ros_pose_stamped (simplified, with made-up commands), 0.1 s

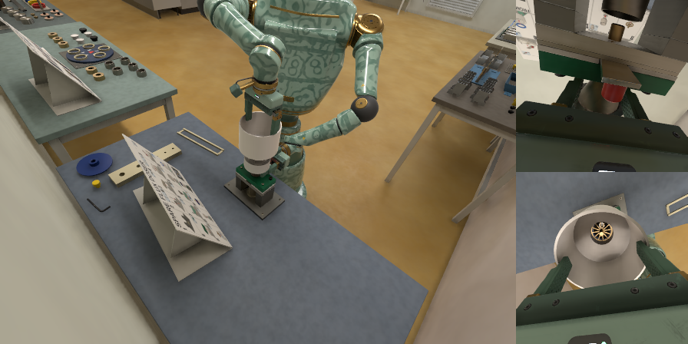R 546 -36 337, 0 0 -100, -57 -82 0, 105. L 542 -34 145, 87 -50 0, 50 87 0, 56. Base. Camera 1162 80 792, -68 -12 -73, -25 97 7
right_pose: {position: {x: 0.5458, y: -0.0359, z: 0.3373}, orientation: {x: 0.954, y: -0.301, z: 0.001, w: 0.001}}
right_gripper: {position: 0.1049}
left_pose: {position: {x: 0.5420, y: -0.0345, z: 0.1448}, orientation: {x: 0.182, y: 0.684, z: -0.184, w: 0.682}}
left_gripper: {position: 0.0562}
base: {forward: 0.0000, left: 0.0000, turn_left: 0.000}

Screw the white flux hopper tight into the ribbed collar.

right_pose: {position: {x: 0.5458, y: -0.0358, z: 0.3378}, orientation: {x: 0.954, y: -0.301, z: 0.001, w: -0.001}}
right_gripper: {position: 0.1099}
left_pose: {position: {x: 0.5417, y: -0.0345, z: 0.1436}, orientation: {x: 0.182, y: 0.684, z: -0.184, w: 0.682}}
base: {forward: -0.0002, left: 0.0001, turn_left: 0.000}
